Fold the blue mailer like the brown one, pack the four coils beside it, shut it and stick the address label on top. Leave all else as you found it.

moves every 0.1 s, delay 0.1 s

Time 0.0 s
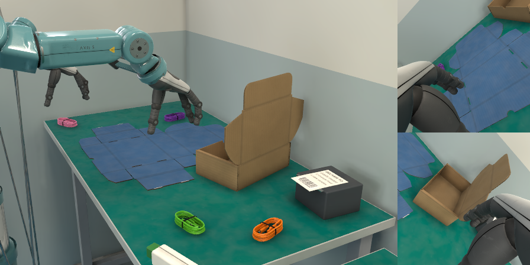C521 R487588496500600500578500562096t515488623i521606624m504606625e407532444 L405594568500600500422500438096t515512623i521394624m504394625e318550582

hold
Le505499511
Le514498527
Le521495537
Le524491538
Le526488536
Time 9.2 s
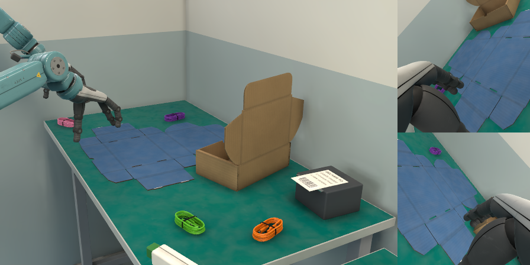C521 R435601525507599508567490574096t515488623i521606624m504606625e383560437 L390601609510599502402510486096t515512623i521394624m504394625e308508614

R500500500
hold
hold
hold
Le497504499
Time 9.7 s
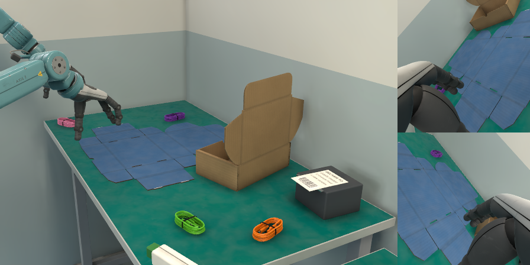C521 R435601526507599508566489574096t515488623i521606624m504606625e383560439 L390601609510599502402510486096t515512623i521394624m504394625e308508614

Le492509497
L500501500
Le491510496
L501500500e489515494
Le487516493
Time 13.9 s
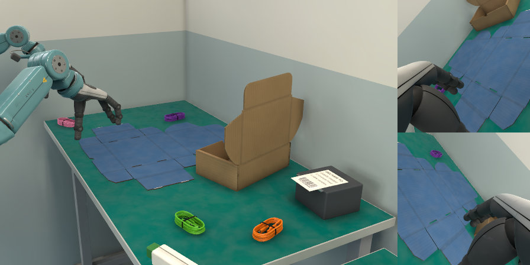C521 R435601525507599508566489574096t515488623i521606624m504606625e392584441 L390601609510599502402510486096t515512623i521394624m504394625e297578585

Re509517506 Le503515509
Re509516507 Le503515509
Re509516508 Le504514509
Re510516508 Le504514509
Re510516508 Le505515509
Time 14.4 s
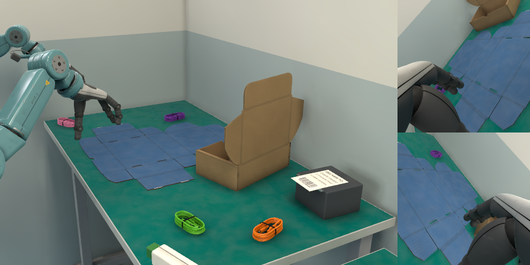C521 R435601525507599508566489574096t515488623i521606624m504606625e397593445 L390601609510599502402510486096t515512623i521394624m504394625e299586589

Re510515509 Le505515509
Re510515509 Le506514509
Re510514510 Le506513509
Re510514510 Le506513509
R500501500e511514510 Le506513509
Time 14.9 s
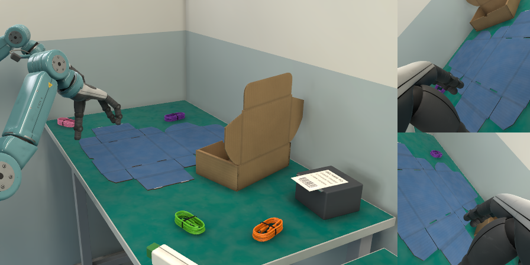C521 R435601525507599508566489574096t515488623i521606624m504606625e401600448 L390601609510599502402510486096t515512623i521394624m504394625e301592593

Re511513511 Le507513510
Re511512510 Le507512509
Re509509509 L500501500e506510507
Re507507508 Le504508505
Re505506506 Le504506505
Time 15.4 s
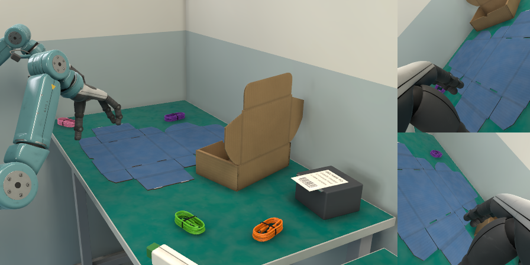C521 R435601525507599508566489574096t515488623i521606624m504606625e406606453 L390601609510599502402510486096t515512623i521394624m504394625e305598598

R500501500e505505505 Le503505504
Re504504504
hold
L500501500
hold
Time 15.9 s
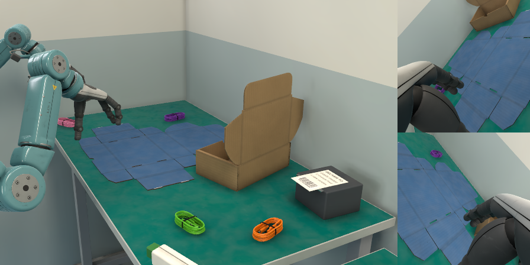C521 R435601525507599508566489574096t515488623i521606624m504606625e409609456 L390601609510599502402510486096t515512623i521394624m504394625e307601600

hold
hold
hold
Lt510505498i501494497m500493499
Lt515514494i502491496m500482495
Lt513519491i502492497m500481494
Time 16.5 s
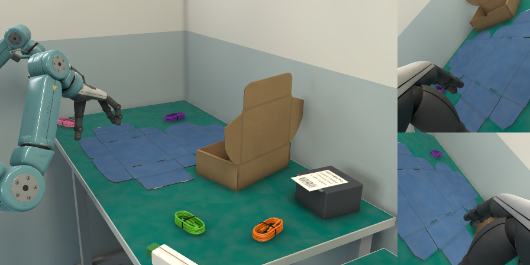C521 R435601525507599508566489574096t515488623i521606624m504606625e409609455 L390601609510599502402510485096t524517621i522392623m504386624e306601600

Lt510515491i502492496m500482492
Lt512509493i502493496m500482490
Lt512506494i501492495m500485491
Lt510502496i501489493m500489493
Lt513501496i501488492m500493496
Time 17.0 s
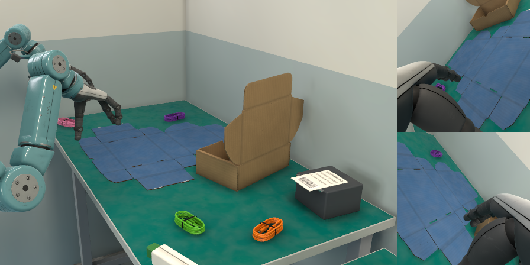C521 R435601525507599508566489574096t515488623i521606624m504606625e408609455 L390601609510599502402510485096t541532612i524381617m504361612e306601600

Lt511500497i501488491m500494497
Lt509500497i501488490m500495497
Lt512501494i501489490m500495496
Lt513500493i501489489m500495495
Rt514493497i501509496m500510498 Lt512499495m501495496
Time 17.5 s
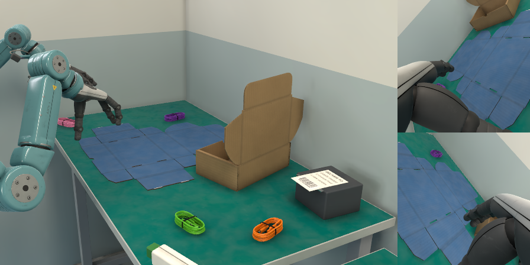C521 R435601525507599508566489574096t515488623i521606624m504606625e408609455 L390601609510599502402510485096t558531606i526362603m504351606e306601600

Rt515483492i502509496m500519494 Lt511499495
Rt513481490i503508496m500519493 Lt509499495m500498499
Rt509486492i502508496m500518492 Lt513500491
Rt509493495m500517491 Lt513500489
Rt511498496i501508496m500513492 Lt511500491
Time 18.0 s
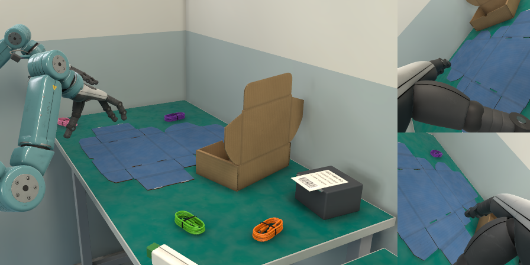C521 R435601525507599508566489574096t535470614i524614621m504633616e408609455 L390601609510599502402510485096t580525597i527356597m504346602e306601600

Rt514498496i501507496m500510494 Lt510501490
Rt513498496i501507496m501507496 Lt509500491
Rt509498496i501507495m501505497 Lt510500488
Rt513495491i501507495m500505496 Lt510500486
Rt514495490i501507495m500505496 Lt509500487
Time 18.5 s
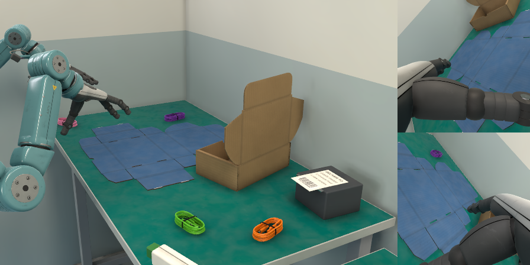C521 R435601525507599508566489574096t551472611i525622616m505645608e408609455 L390601609510599502402510485096t595521585i527356597m504346602e306601600

Rt512499494i500507495 Lt508498489
Rt510501496i500507495m500503498 Lt507497491
R502503500499500500500t511501494i500507495m500503498 L501503502t508495489
R511516498497500502500t513499490i501507494m500503497e511499488 L503516511499500503500t508495487
R520531496495500504500t513499489i501506494m500502498e521496475 L505531521499500506500t508495487
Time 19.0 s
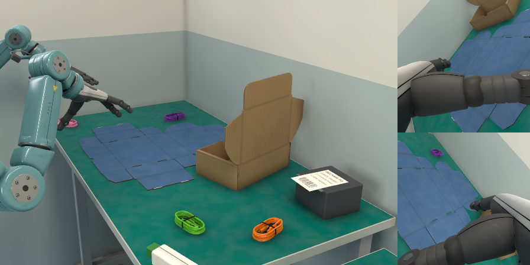C521 R437603525506600506566491575096t574472600i525630611m504652603e410609454 L390604611509600501401509485096t609515565i527356597m504346602e306601600

R526539495494500506500t513501490i501506495e524492469 L508538526499500508500t507494487
R526539495495499506500t512503490i501506494e522487471 L508538527499500508500t506495486
R527538497495499505500t511502490i501506494e519485477 L509537527499500507500t504499483
R529537500496500504500t509500489i501506494e511489490 L513537526500499505500t504497484
R531533506497500503500t508501491e504494503 L521534524500499504500t503496486
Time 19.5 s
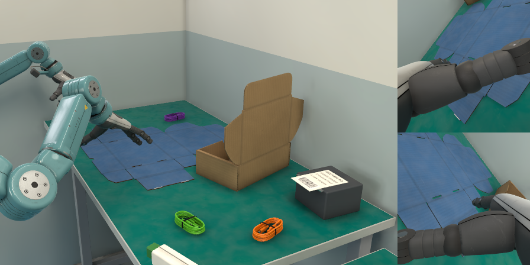C521 R451624523497600496566505575096t593477585i526635606m504653602e420603442 L395624624495600499401495485096t619504544i527356597m504346602e310599603

R532530512t509503490i500506494e501494513 L528530522t502496488
R533528517t508503490i500506494e502490518 L533527521t501497491
R532524518t509503487i500505493e505484518 L532523518
R520514511t508503487i501505494e505487512 L521514511
R507504504t507504488i501504494
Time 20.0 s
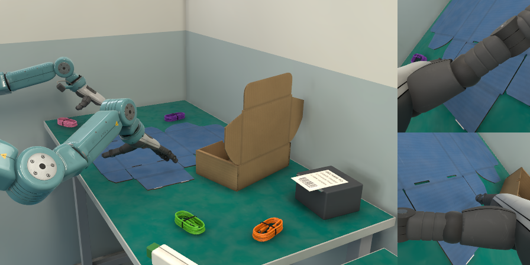C521 R467637530495600494566508575096t607483569i526642599m504653602e422597449 L409637634493600498401493485096t622499531i527356597m504346602e322597608

Rt507505487
R499500501500500500500t506506488i500502498
Rt505505490i500503496 L501500500
Rt504505491i500502497
Rt503504492i500499501
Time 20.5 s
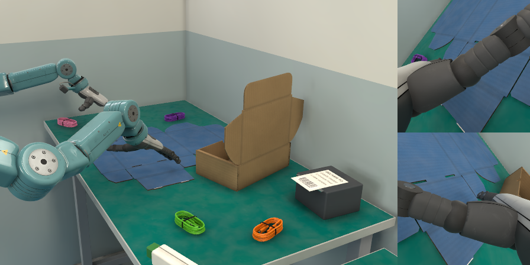C521 R467637530495600494566508575096t616491551i527646594m504653602e422597450 L409637634493600499401493485096t622499531i527356597m504346602e323597608

Rt503504491
R504502502t503504492i500498502 L504503502
R512507507t502503494e504489508 L512507506
R518510510t502504492e505482515 L519509510
R521511511t502505490e503480519 L521510511
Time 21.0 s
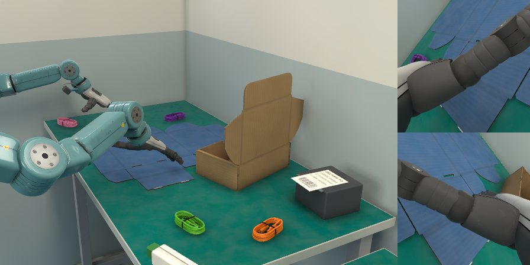C521 R471640533495600494566508575096t620497539i527643597m504653602e423592453 L414639637493600499401493485096t622499531i527356597m504346602e328598608

R516511508e500484517 L516512508
R508514504e499491509 L507515504
R502514501e499497503 L501514501
R500513500e499500501 L500513500
R497509497e502502493 L497509498
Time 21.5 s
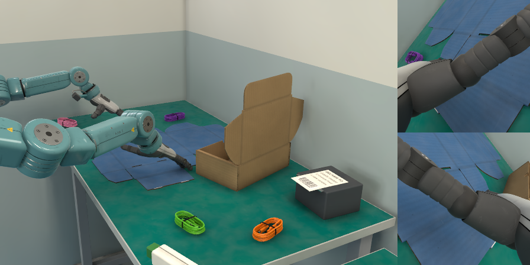C521 R475646535496600495566507575096t622501531i527643597m504654600e423588458 L418646639494600499401494485096t622499531i527356597m504345601e333600607

R492506492m500498503e506504482 L491506493m501499498
R482505484i500499501m501496506e509508469 L482504485m501498496
R470503474i499498503m501493509e508513456 L471503475i501502502m502499498
R462503468i499496505m502489513e505515452 L464502470500501502500i502504504m503504505
R460503467i499495506m502489512 L462501468i503505505m503510511
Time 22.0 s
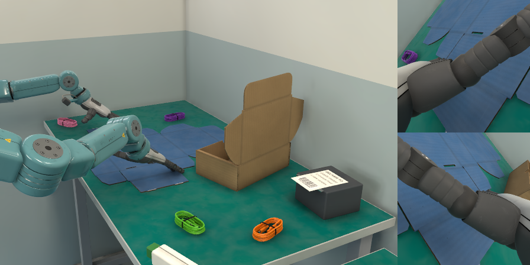C521 R465646526497600496566505575096t622501531i527644597m504656600e427593441 L408647630495600500401495485096t622499531i526355595m505342596e319601605

R462504468498501502500i500495506m502492509 L464502469499501502500i503507507m502513514
R463504468i500497504m502496505 L465502470i502507507m500512513e466506482
R465504468i500499501m502498502 L465503470i501505506m499509510
R466504469i500500499m502501499 L466504470i499502503m499507508
R469503473i500505493m501505492 L469504474i498500501
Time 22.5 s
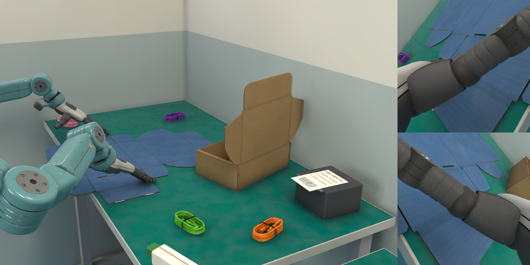C521 R447646511497600497566504575096t622501531i527642599m505655601e425599421 L391646615497600500401497485096t622499531i528359600m503347602e300604594

R475504478i499505493m500505492 L475504479i497498498m502506507
R485503486i499505493m499505492 L484504486i498496496m503506507
R493501493i499505493m499505492e501497495 L492503493i499496494m505506507
Ri499505493m499505492 L496503497i501496495m507508508
Ri500504493 Li502500500m508507507
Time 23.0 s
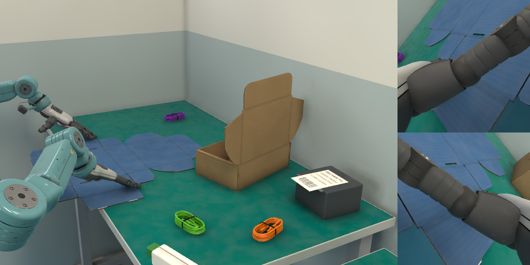C521 R439647504496600495566507575096t622501531i526649590m504662590e424599415 L384646610496600500401496485096t622499531i525354594m503345601e293604589

Ri501500500m500497505 Li502502503m509505505
Ri501497505m500493511 Lm508506505
Ri501497505m500493511 Li500502502m506506505
Ri500496505m501494509 Lm504507507
R500501500m501494508 Lm501508508
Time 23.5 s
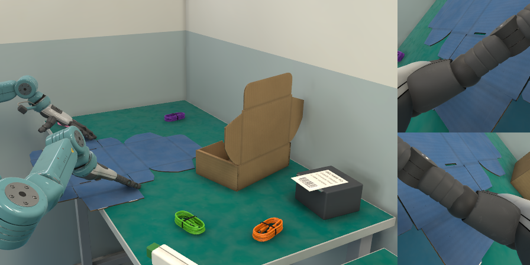C521 R440646504496600495566507575096t622501531i527647593m504659595e424599415 L384646610495600499401495484096t622499531i527356597m507346600e293604589

Ri500501498m502495506 Li499501501m498509510
Ri501505493m502498502 Lm496507509
Ri501505493m502502497 Li500501501m495506507
Ri501505493m501505492 Lm496507508
R499503498i500499500m501505492 L500504499499501503500i501500500 B500500501
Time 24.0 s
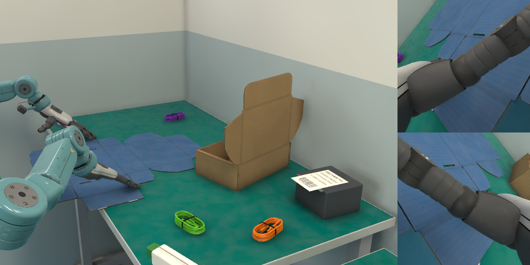C521 R440646505496600495566506575096t622501531i527647592m505657597e424599415 L384646609496600499401496485096t622499531i526357597m503346602e293604589

R500502497499501501500i500498503m500505492 L502504499499502503500m499508508 B500500504
R501501496499502501500i499495506m500505492 L505504498i501499499m502507507 B500500507
R502500494i499495506m499503495 L507504497499502503500m504505505 B500499509
R502500492500502500500i499494507m499496506 L509503496499502503500m505505505 B500499511
R502501490500503500500i499491509m499493511 L512503495499503503500m505506506 B499499513
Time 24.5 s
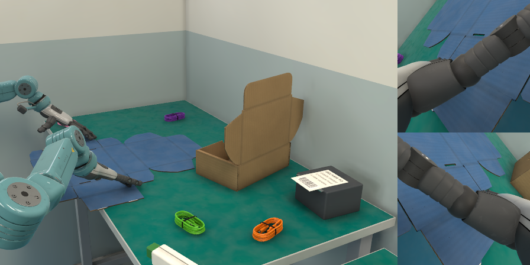C521 R440646505496600495566507575096t622501531i527645595m505663588e425599415 L384646609496600500401496486096t622499531i527356596m504346601e293604590

R503502489499503501500i499490510m500492511 L514503494499503503500m505507506 B499498515
R503502487499504501500i499490509m500494507 L515503493499504503500m505507507 B499498517
R503503484499504501500i500492508m500496505 L517503492499505503500 B499498519
R503504483498504501500i501495506m501493508 L518503492499505503500m503507508 B499498521
R503504483498505501500i501497504m501491509 L519504491499505503500m502506508 B499498522
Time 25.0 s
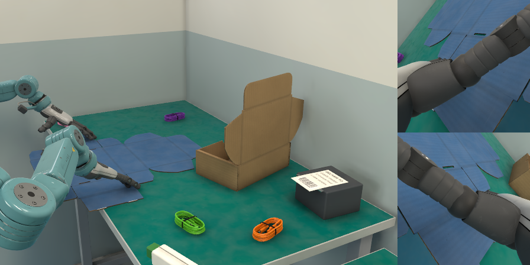C521 R440646505497600496566505575096t622501531i527641599m504655600e428599415 L384646610495600499401495485096t622499531i527356596m506346601e293604592

R502504482498505502500i501498502m501491509 L520503491500506503500m500506507 B499498522
R502505481498505502500i501502498m501491509 L520503491500506502500m499507508 B499498522
R502505481498505502500i500504495 L521504491499506503500m498504505 B499498523
R503504482498505502500i499506493m501491510 L520505491499505503500m498496494 B499498524
R503504482498505502500i498506493 L520505492499505503500m499494492 B499497523
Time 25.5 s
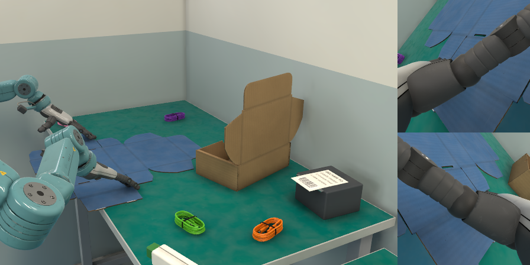C521 R440646505497600497567505574096t622501531i527643597m505653601e431599415 L384646609496600500401496486096t622499531i527356596m504347603e292604593

R503504483498504502500i499501499 L520504493499505503500m500495492 B499497522
R503504483497504502500i500497504 L520502493499505503500i499501501m500495492 B500498521
R502504484497504502500i501498502m501492508e500495489 L519502493499504502500i499502502m502495492 B500498520
R502505485498504502500m500492507e500495490 L518502494499504502500i499503503m503495492 B499498519
R502505486498504502500m500495505 L516501494500504502500i499504504m502496494 B499499517
